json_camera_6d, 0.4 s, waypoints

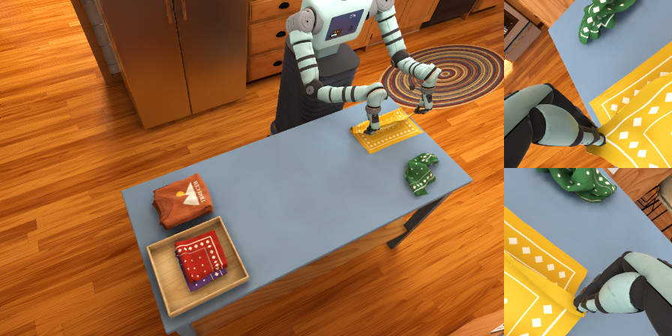R 544 -177 1568, -11 31 95, 27 93 -27, 0, tips 9 40 104, 15 40 105, 3 44 108. L 809 -277 1645, -19 34 92, -55 -82 19, 0, tips 14 -35 106, 14 -42 105, 6 -40 107. Base. Camera 2098, 3 -57 -82
{"right": {"position": [0.544, -0.177, 1.568], "rotation": [0.957, -0.223, 0.186, 0.268, 0.925, -0.269], "gripper": 0.000, "thumb": [0.009, 0.040, 0.104], "index": [0.015, 0.040, 0.105], "middle": [0.003, 0.044, 0.108]}, "left": {"position": [0.809, -0.277, 1.645], "rotation": [-0.815, 0.465, -0.346, -0.546, -0.816, 0.190], "gripper": 0.000, "thumb": [0.014, -0.035, 0.106], "index": [0.014, -0.042, 0.105], "middle": [0.006, -0.040, 0.107]}, "base": [0.000, 0.000, 0.000]}

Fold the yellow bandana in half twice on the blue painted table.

{"right": {"position": [0.551, -0.151, 1.576], "rotation": [0.963, -0.206, 0.172, 0.243, 0.941, -0.237], "gripper": 0.000, "thumb": [0.015, 0.055, 0.098], "index": [0.016, 0.030, 0.100], "middle": [0.004, 0.033, 0.103]}, "left": {"position": [0.817, -0.250, 1.653], "rotation": [-0.804, 0.475, -0.357, -0.552, -0.820, 0.152], "gripper": 0.000, "thumb": [0.014, -0.054, 0.099], "index": [0.016, -0.030, 0.101], "middle": [0.004, -0.033, 0.103]}, "base": [0.000, 0.000, 0.000]}
